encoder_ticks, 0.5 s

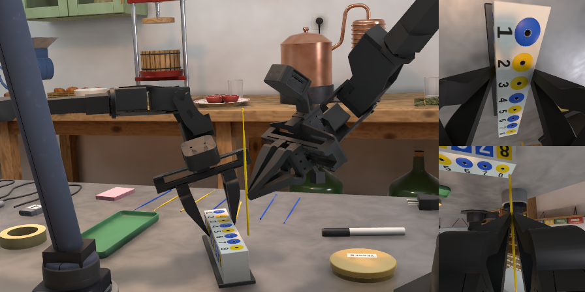R joints 36 -11 143 66 68 -127, 143 -196 928, -48 70 -53, -82 -57 0, 2. L joints 69 57 33 10 76 -97, 254 -132 842, -8 -28 -96, 28 -93 24, 39. Camera -561 -256 1113, 97 14 -18, 14 -99 -4
2457,1918,3674,2799,2827,605,2,2831,2702,2424,2167,2917,947,39

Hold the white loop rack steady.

2469,1927,3681,2819,2814,597,0,2831,2702,2424,2167,2917,947,29
